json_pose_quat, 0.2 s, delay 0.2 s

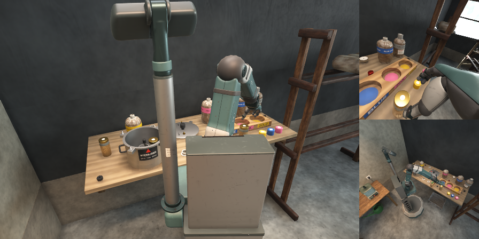R 517 -262 202, 35 20 -92, 48 -88 0, 76, tips 15 2 125, 24 92 126, 6 92 125. Base. Camera -577 114 762, 89 3 -46, 2 -100 -4
{"arm": {"position": [0.517, -0.262, 0.202], "rotation": [0.053, -0.949, -0.239, -0.199], "gripper": 0.076, "thumb": [0.015, 0.002, 0.125], "index": [0.024, 0.092, 0.126], "middle": [0.006, 0.092, 0.125]}, "base": [0.000, 0.000, 0.000]}

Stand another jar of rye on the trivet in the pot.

{"arm": {"position": [0.529, -0.271, 0.168], "rotation": [0.053, -0.949, -0.229, -0.211], "thumb": [0.015, 0.001, 0.125]}}
